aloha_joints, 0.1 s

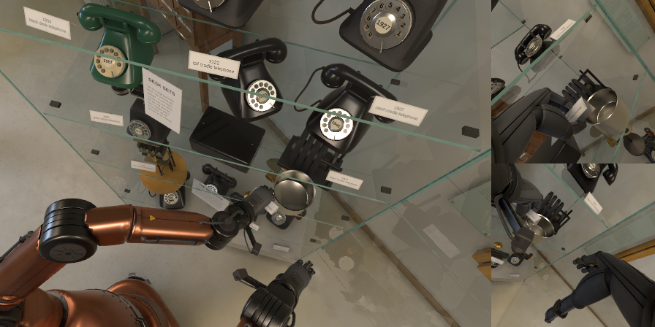R joints -5 23 1 88 -34 37 21, 584 -193 249, 0 0 -100, 100 0 0, 81, tips 13 -10 103, 18 89 104, 3 90 105, -11 90 102. L joints -22 51 2 76 -95 37 100, 685 -16 178, 37 -2 -93, -92 -19 -36, 7, tips 14 -28 104, 17 -47 105, 4 -48 105, -11 -48 102. Torso joints 146. Camera 428 -142 1064, 29 27 -92, 78 -62 7
[-0.388, 0.897, 0.035, 1.334, -1.661, 0.641, 1.753, 0.09, 0.014, -0.028, 0.104, 0.017, -0.047, 0.105, 0.004, -0.048, 0.105, -0.011, -0.048, 0.102, -0.084, 0.402, 0.018, 1.528, -0.597, 0.647, 0.359, 1.00, 0.013, -0.010, 0.103, 0.018, 0.089, 0.104, 0.003, 0.090, 0.105, -0.011, 0.090, 0.102, 0.146]

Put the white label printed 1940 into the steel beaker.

[-0.354, 1.039, 0.031, 1.161, -1.688, 0.581, 1.867, 0.00, 0.015, -0.032, 0.103, 0.017, -0.043, 0.104, 0.004, -0.047, 0.105, -0.010, -0.049, 0.102, -0.084, 0.403, 0.018, 1.527, -0.596, 0.648, 0.358, 1.00, 0.013, -0.010, 0.103, 0.018, 0.089, 0.104, 0.003, 0.090, 0.105, -0.011, 0.090, 0.102, 0.146]
